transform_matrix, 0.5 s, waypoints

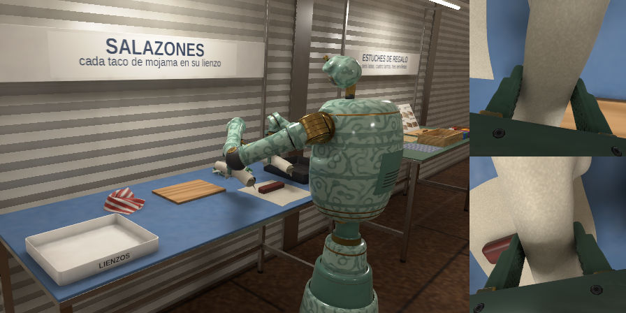R 512 -92 138, 0 0 -100, -11 -99 0, 50. L 487 214 139, 1 0 -100, 10 100 0, 50. Base. Camera -791 1440 643, 70 -67 -24, -69 -73 2
right matrix: 0.994 -0.107 -0.004 0.512 -0.107 -0.994 0.002 -0.092 -0.005 -0.002 -1.000 0.138; gripper: 0.050
left matrix: -0.995 0.100 0.006 0.487 0.100 0.995 0.003 0.214 -0.006 0.004 -1.000 0.139; gripper: 0.050
base: 0.000 0.000 0.000

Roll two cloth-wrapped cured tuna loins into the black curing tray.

right matrix: 0.994 -0.107 -0.004 0.512 -0.107 -0.994 0.002 -0.092 -0.005 -0.001 -1.000 0.139; gripper: 0.046
left matrix: -0.995 0.101 0.006 0.487 0.101 0.995 0.001 0.214 -0.006 0.002 -1.000 0.140; gripper: 0.046
base: 0.001 -0.037 0.000
